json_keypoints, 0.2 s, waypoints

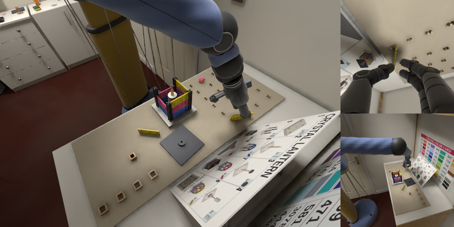R 903 -212 969, 25 37 -90, -72 69 9, 12, tips 0 -18 176, 15 17 178, -15 17 178. Base. Camera 953 -675 1472, -41 45 -79, 80 60 -7
{"arm": {"points": [873.7, -255.7, 1076.7, 915.0, -222.8, 967.7, 891.9, -200.4, 970.5], "thumb": [0.0, -18.0, 176.2], "index": [15.2, 16.9, 178.3], "middle": [-15.2, 16.5, 177.7]}, "base": [0.0, 0.0, 0.000]}

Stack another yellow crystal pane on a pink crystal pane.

{"arm": {"points": [876.9, -255.8, 1066.4, 918.5, -222.3, 957.8, 895.2, -200.4, 960.4], "thumb": [0.0, -17.6, 175.8], "index": [15.2, 16.7, 178.3], "middle": [-15.2, 16.3, 177.7]}}
